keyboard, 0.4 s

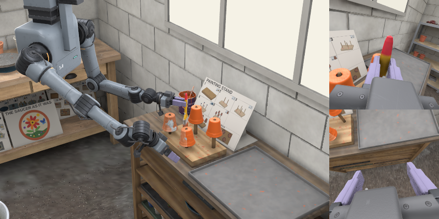R 9 1123 1652, 54 76 35, 55 0 -84, 94. L 96 1157 2178, 93 2 -36, -36 0 -93, 20. Base. Camera 2300, 0 48 88, 100 1 0

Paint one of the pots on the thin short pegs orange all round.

L> a1 r41 s4 x20
